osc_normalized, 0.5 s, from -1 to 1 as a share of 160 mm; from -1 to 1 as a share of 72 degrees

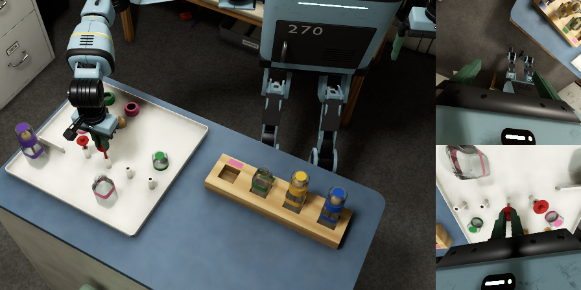R 407 -576 900, 0 -1 -100, -23 -97 1, 12. L 273 207 1197, 0 0 -100, 0 -100 0, 110. Base. Camera 1186 -163 2019, -59 -7 -81, -12 99 0

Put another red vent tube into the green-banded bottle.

[0.040, 0.380, 0.425, -0.001, 0.002, 0.039, 0.86, 0.000, 0.000, 0.000, 0.000, 0.000, 0.000, -1.00, 0.000, 0.000, 0.000]
